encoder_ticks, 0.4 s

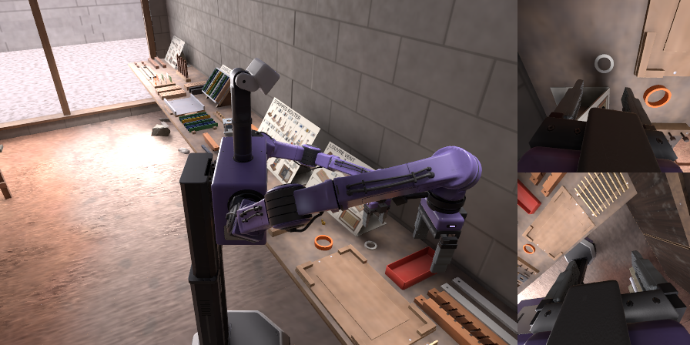R joints 159 42 26 61 79 137 125, 486 -472 557, 0 0 -100, 0 -100 0, 94. L joints 64 26 112 73 -77 -113 7, 586 146 131, -1 1 -100, -95 -31 1, 69. Torso joints 813. Base. Camera 122 -1078 1131, -1 85 -52, 100 1 -1
3861,2532,2341,2739,2945,3608,3471,94,2779,2344,3321,2877,1166,758,2132,69,813,0,0,2048

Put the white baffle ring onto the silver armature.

3862,2532,2341,2739,2945,3609,3471,94,2725,2281,3304,2768,1051,886,2034,69,813,0,0,2048
